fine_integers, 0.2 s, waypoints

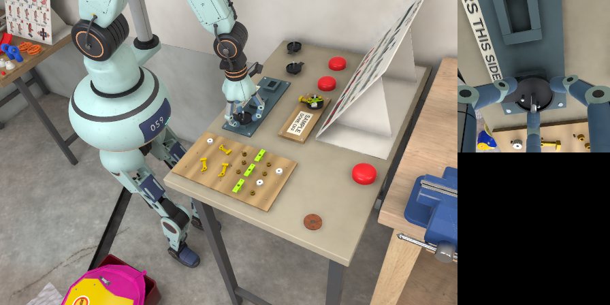R 351 76 23, 0 0 -100, 75 -67 -1, 46, tips 0 -31 146, 27 15 146, -27 15 146. Base. Camera 820 -603 744, -44 54 -72, 86 49 -16
35120,7618,2285,-28611,-12822,40,4598,0,-3120,14603,2697,1515,14614,-2686,1515,14593,0,0,0

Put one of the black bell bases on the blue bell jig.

35108,7617,2253,-28611,-12824,31,4454,0,-3175,14603,2748,1567,14614,-2744,1568,14598,0,0,0
